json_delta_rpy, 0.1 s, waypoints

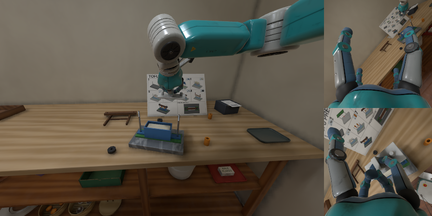R 491 -298 248, 52 -49 -70, -52 47 -71, 59, tips 0 -89 114, 11 0 125, 0 -17 79, -11 0 125. L 344 319 389, 59 -80 -7, -80 -60 5, 126, tips 0 73 123, 73 0 123, 0 -73 123, -73 0 123. Base. Head -31 24. Camera 155 -48 361, 78 -47 -41, -52 -85 0

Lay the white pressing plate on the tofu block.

{"right": {"position": {"x": 23.4, "y": 44.5, "z": -51.3}, "rotation": {"roll": 0.3, "pitch": -0.1, "yaw": 0.1}, "grip": 0.46, "thumb": {"thumb_x": 0.0, "thumb_y": 0.9, "thumb_z": -0.1}, "index": {"index_x": -12.4, "index_y": 0.0, "index_z": -6.0}, "middle": {"middle_x": 0.0, "middle_y": 0.1, "middle_z": 0.6}, "ring": {"ring_x": 12.4, "ring_y": 0.0, "ring_z": -6.0}}, "left": {"position": {"x": 0.0, "y": -0.3, "z": -0.6}, "rotation": {"roll": -0.1, "pitch": -0.1, "yaw": 0.0}}, "base": {"forward": 0.6, "left": -0.1, "turn_left": 0.1}, "head": {"pan": -0.6, "tilt": 0.0}}
